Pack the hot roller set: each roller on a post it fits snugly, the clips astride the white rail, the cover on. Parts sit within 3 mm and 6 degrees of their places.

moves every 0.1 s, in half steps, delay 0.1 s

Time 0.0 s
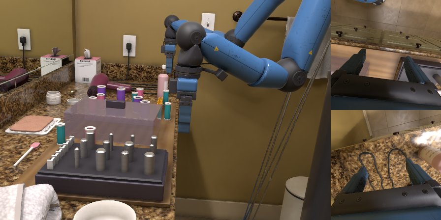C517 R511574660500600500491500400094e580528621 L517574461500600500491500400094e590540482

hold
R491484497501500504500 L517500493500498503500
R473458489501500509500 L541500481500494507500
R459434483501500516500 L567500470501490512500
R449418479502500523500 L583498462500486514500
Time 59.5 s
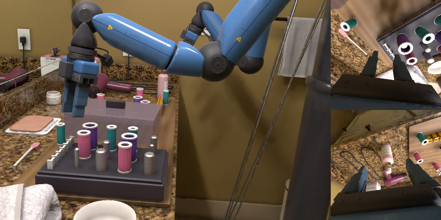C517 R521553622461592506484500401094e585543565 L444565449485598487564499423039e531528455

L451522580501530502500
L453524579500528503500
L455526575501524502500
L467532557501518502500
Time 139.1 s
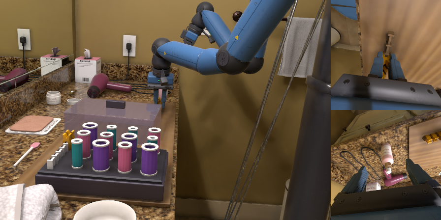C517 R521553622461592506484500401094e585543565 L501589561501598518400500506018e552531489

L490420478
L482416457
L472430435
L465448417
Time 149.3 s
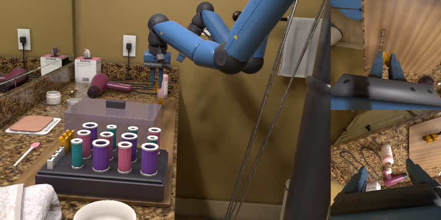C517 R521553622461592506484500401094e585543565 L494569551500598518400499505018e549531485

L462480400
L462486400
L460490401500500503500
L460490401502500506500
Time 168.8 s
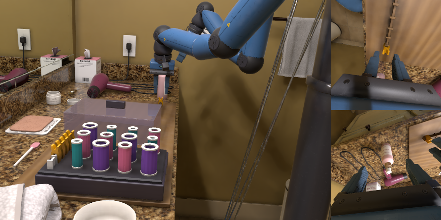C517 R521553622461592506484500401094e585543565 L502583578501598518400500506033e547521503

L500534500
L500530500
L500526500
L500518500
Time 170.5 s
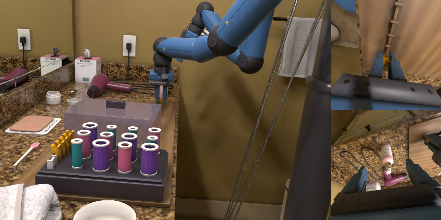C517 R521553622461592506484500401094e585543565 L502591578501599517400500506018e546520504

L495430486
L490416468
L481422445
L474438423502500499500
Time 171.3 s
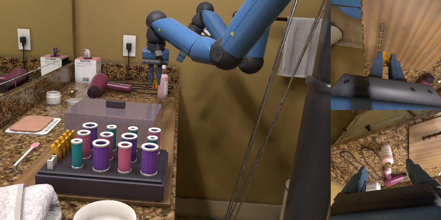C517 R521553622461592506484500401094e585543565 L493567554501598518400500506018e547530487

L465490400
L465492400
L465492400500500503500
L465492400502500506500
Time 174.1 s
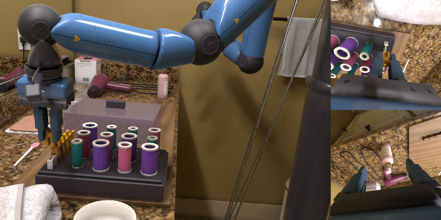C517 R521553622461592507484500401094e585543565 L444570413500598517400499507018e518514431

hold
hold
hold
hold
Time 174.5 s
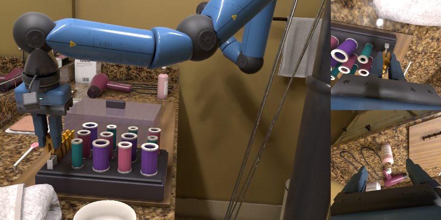C517 R521553622461592506484500401094e585543565 L444571413501598517400500507018e518513431

hold
hold
L500498500
hold
hold
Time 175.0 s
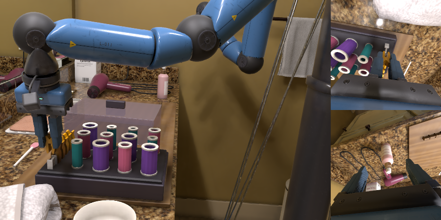C517 R521553622461592506484500401094e585543565 L444571413501598518400500507018e518513431

hold
L500510500
L500520500497498500500
L501520502
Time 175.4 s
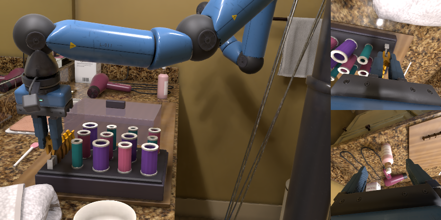C517 R521553622461592506484500401094e585543565 L444573413501599517400500507018e518513431

L501518502500500500500
L502518499
L502518499
L500518500
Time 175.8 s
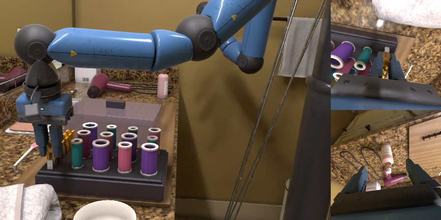C517 R521553622461592506484500401094e585543565 L444578413501599517400500507018e518513431

L500514500
L500508500
hold
hold
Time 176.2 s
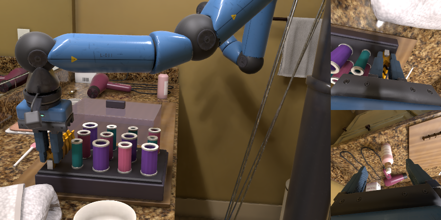C517 R521553622461592506484500401094e585543565 L444580413501599517400500507018e518513431

hold
L500498500500500500510
L500500500500500500507
hold
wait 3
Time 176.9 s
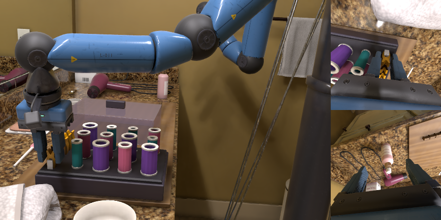C517 R521553622461592506484500401094e585543565 L444580413501599517400500507025e518513431

L500482500
L500454500500498500500
L505436514503492500500
L511434536504480499500
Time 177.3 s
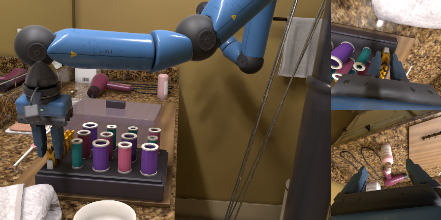C517 R521553622461592506484500401094e585543565 L444573413501599517400500505025e519515431

L516444557507472500505
L519460572507468500500
L520476578508466501500
L518486578510464500500
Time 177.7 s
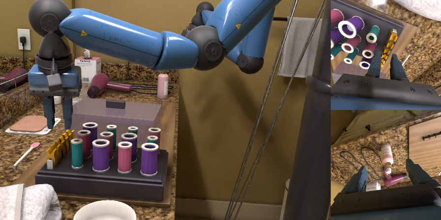C517 R521553622461592507484500401094e585543565 L447562426496598521401500484027e526522438

L517492573510464500500
L516496569509466503500
L517498566508466504500
L516498565508466504500
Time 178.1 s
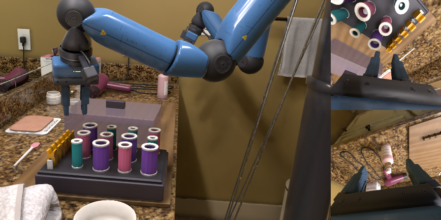C517 R521553622461592506484500401094e585543565 L451561442488596525409500458030e534529444

L516498565508466504500
L515498563508466504500
L515496563508466504500
L513496561508464504500
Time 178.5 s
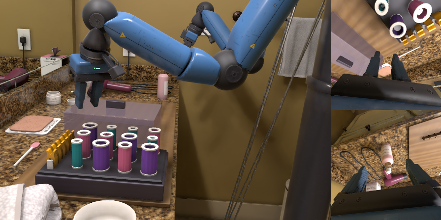C517 R521553622461592506484500401094e585543565 L455560456478594526423500436030e543534450

L513498561506464505500
L515498563505466507500
L516498565505466507500
L516498565505466507500
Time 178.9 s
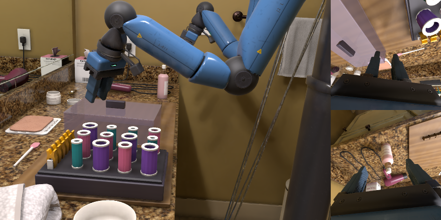C517 R521553622461592507484500401094e585543565 L458560470467592522443499418030e552538456

L515498567505466507500
L517498571506466508500
L520500574503466508500
L522502580503466508500
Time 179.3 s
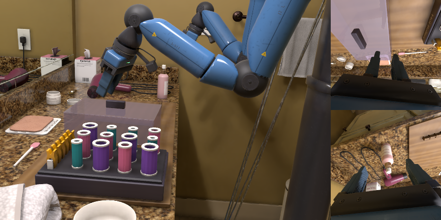C517 R521553622461592507484500401094e585543565 L462560485457589515467500406030e558540460

L521510576503470508500
L516520557502478506500
L510522535501486502500
hold
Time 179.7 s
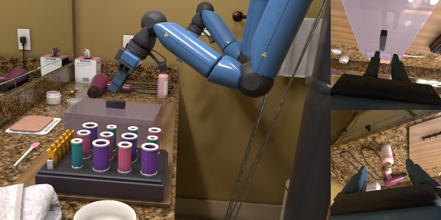C517 R521553622461592506484500401094e585543565 L465563500451587507486500401030e562540463

L500502503
hold
hold
L500514500501500502500
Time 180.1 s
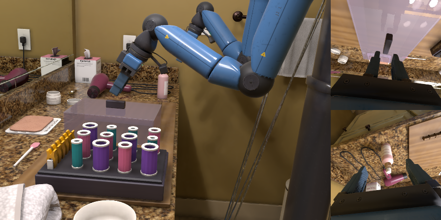C517 R521553622461592507484500401094e585543565 L465563501451587506487500401030e562540464

L500530500
L500536500
L499532498
L499528498
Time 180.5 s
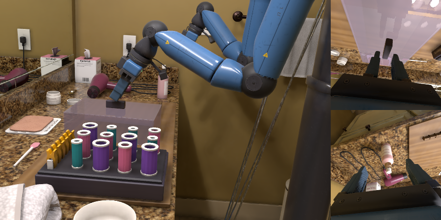C517 R521553622461592506484500401094e585543565 L465570501450586507487500401030e564541463

L500522500
L501512502
hold
hold
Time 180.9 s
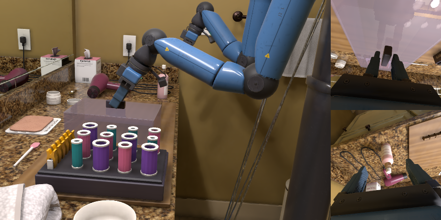C517 R521553622461592506484500401094e585543565 L465574501450586507488500401030e564541462

L502498499500500500479
hold
hold
L500500500
hold
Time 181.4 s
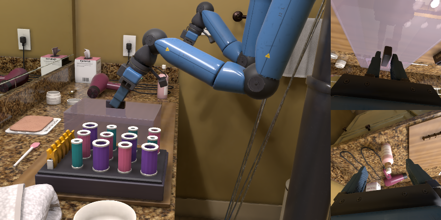C517 R521553622461592506484500401094e585543565 L465573501450586507487500401016e565541462

hold
L500496500
L500470497
L500438493
L501414477500498500500
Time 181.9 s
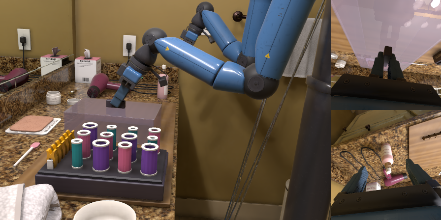C517 R521553622461592506484500401094e585543565 L466570500451587507487500401016e563541463

L503406459
L505414438500498503500
L506428421500498503500
L506446408500496500500
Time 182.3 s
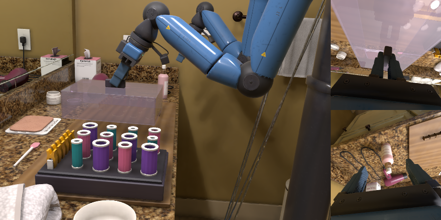C517 R521553622461592506484500401094e585543565 L466552490450587506488500401016e560540461

L509458401
L510468398
L510474395498498501500
L509478394498496501500
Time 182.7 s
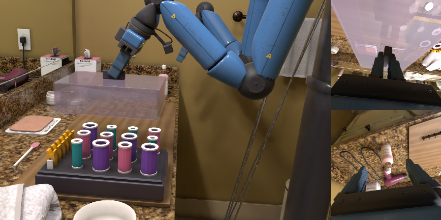C517 R521553622461592506484500401094e585543565 L468543468451587506490501401016e560540456

L510480395
L510482395
L508486397500496500500
L508498397
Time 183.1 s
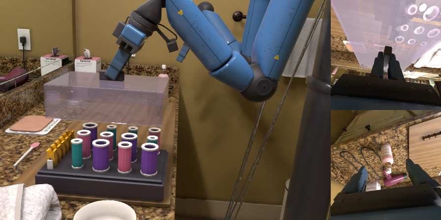C517 R521553622461592506484500401094e585543565 L470540445451587505491500400016e559540450

L509512404
L507536429498498501500
L505558458
L505564482
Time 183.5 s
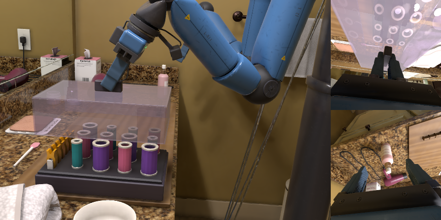C517 R521553622461592507484500401094e585543565 L471546427450587504492500400016e563541447

L503558498
L502534503
hold
L501498502
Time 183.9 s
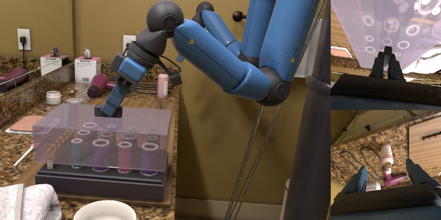C517 R521553622461592506484500401094e585543565 L471556426450587504493500400016e567542449

hold
L500500500
L501510502501500502500
L501522502501500504500
L501524502
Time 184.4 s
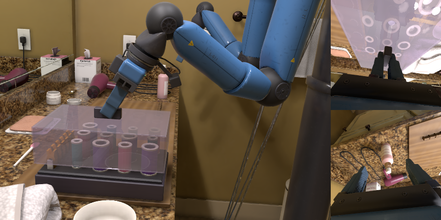C517 R521553622461592507484500401094e585543565 L471558426450586504493500400016e569542450

L503518500
L503514500
L500512500
L500506500
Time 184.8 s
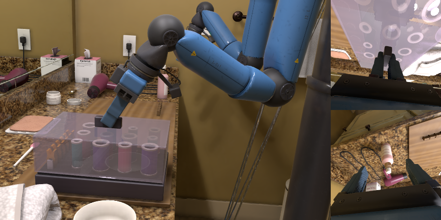C517 R521553622461592506484500401094e585543565 L471563426449586504493500400016e571542450

hold
hold
L500500500500500500510
L500500500500500500506
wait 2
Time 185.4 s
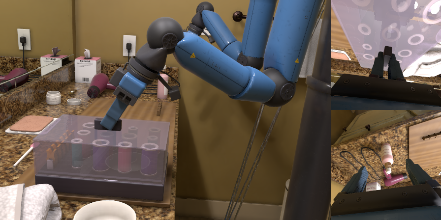C517 R521553622461592506484500401094e585543565 L471563426449586504493500400016e571542450

hold
hold
L501488502
L501466502
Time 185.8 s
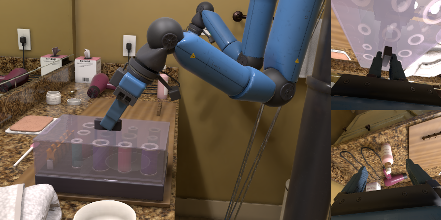C517 R521553622461592506484500401094e585543565 L471563426450586504493500400022e570542450

L509450503
L526446506
L546448510
L562454515
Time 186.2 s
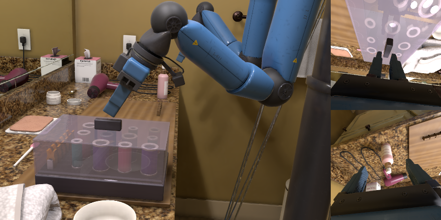C517 R521553622461592506484500401094e585543565 L475553427449586504493500400022e570542450

L563462517500500500540
L552472515500500500540
L534482510500500500540
L514492502502500499540
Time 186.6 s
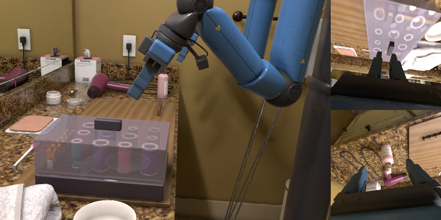C517 R522553622461592506484500401094e585543565 L488545430449586503493500400022e577543452

L502500499502500499540
L497502500500500500540
L500500500500500500540
L501498502500500500532
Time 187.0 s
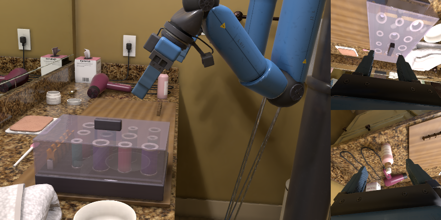C517 R521553622461592506484500401094e585543565 L488545430449586504493500400062e577543452

hold
L500500500
hold
hold
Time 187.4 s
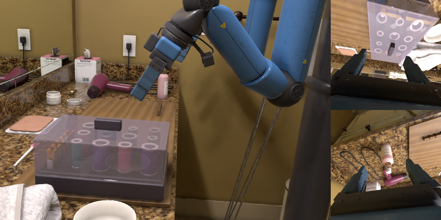C517 R521553622461592506484500401094e585543565 L488545431449586504493500400094e577543452

hold
hold
hold
hold
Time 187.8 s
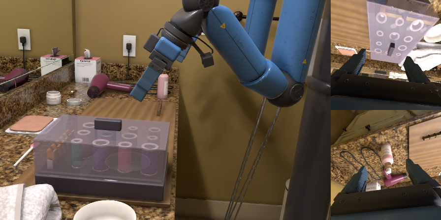C517 R521553622461592506484500401094e585543565 L488545431449586504493500400094e577543452

hold
hold
hold
